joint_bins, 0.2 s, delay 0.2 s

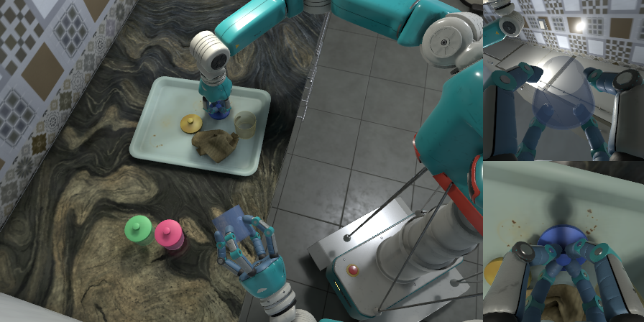R joints 32 80 -36 84 -97 82 82, 426 -560 845, 0 -1 -100, -30 95 -1, 8, tips 0 -11 121, 11 0 121, 0 10 121, -10 0 121. L joints 65 -4 -34 36 -30 50 13, 559 -185 1041, 7 -95 30, 87 -9 -49, 46, tips 0 35 122, 35 0 122, 0 -25 120, -25 0 120. Torso joints 422. Camera 617 -8 1682, -18 -40 -90, -88 47 -3

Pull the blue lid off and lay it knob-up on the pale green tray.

128 129 129 129 129 128 128 22 128 120 132 136 128 131 129 138 134 118 128 133 128 128 128 129 128 128 128 62 128 128 128 128 128 128 128 128 128 128 128 128 128
